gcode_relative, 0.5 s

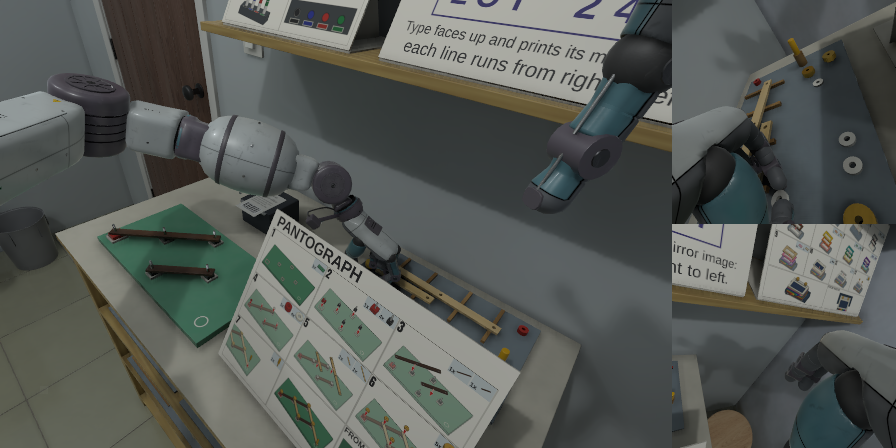R 591 -99 521, 0 -1 -100, 87 -50 0, 119, tips 21 -14 152, 30 130 154, 6 130 155. L 769 303 23, 1 -2 -100, -60 80 -2, 4, tips 24 -39 133, 27 -72 136, 9 -54 82. Base. Camera 334 -136 609, 48 66 -58, 83 -56 6

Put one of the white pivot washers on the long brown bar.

T2 G91 G1 X-79.7 Y91.0 Z20.2 A0.0 B0.0 C0.0 S0.0
